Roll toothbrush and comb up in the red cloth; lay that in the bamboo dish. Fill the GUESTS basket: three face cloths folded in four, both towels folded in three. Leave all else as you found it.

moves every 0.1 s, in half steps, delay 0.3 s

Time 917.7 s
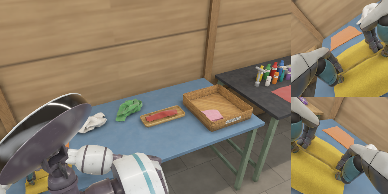C533 R363772476499600502458498591008t521539653i530566655m506570655e490736445 L324773458499600503541503409008t521460654i530433655m506431655e292720325

R500510500t501511497i499493497m500498498 Lt502479494i499513494m501506496
Rt502523493i499484494m500495496 Lt504466488i498520490m501509494
Rt504535488i498477490m501491495 Lt504464486i498523489m501511494
R501508502t504537485i498474488m501489494 L500510500m501510495
hold
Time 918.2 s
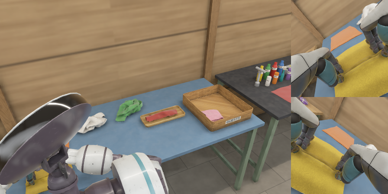C533 R363771476499600502458497591005t521539654i530564655m506564655e490736445 L324773459499600503541503409004t521460653i530437655m506436654e292720324

L500512500m501510495
hold
Rm501489494 Li497524489
hold
R501508502 L500510500t503466486
R501494502499502498500 L500496500497500499500t503465486m500511495
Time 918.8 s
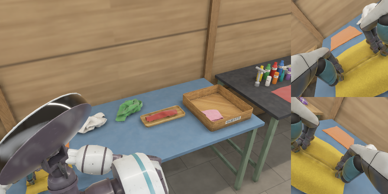C533 R363771476499600502458498591002t522542653i531563655m506565654e490736445 L324773458499600503541503409001t522458653i531436655m507437654e292720324

R501478502 L500480500
R501458502499502498500t504537485 L499458503496502500500i497524489
R505446502497502497500 L500442500496502500500m500511494
R507438501497502497500m501489494e489476520 L503436501495502498500t503464485i497525488
R509436500497502497500e493474523 L504436500m501511494
